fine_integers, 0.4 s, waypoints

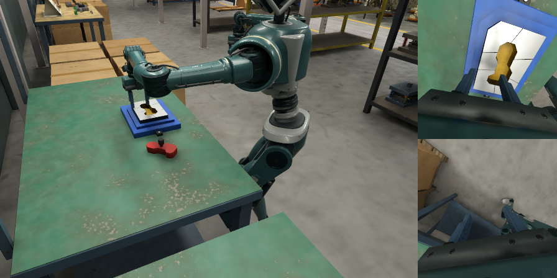R 322 -430 138, 0 -1 -100, -99 -16 0, 70. L 517 234 93, -3 2 -100, -60 -80 0, 53. Base. Camera -203 1137 632, 34 -77 -54, -91 -41 1
32184,-42968,13793,23888,-20281,37,7014,51683,23425,9283,-29725,9879,534,5322,0,0,0

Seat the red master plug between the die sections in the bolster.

32166,-42944,13825,23887,-20279,47,7014,39318,33054,9207,-31235,3377,43,5322,5,-10,3
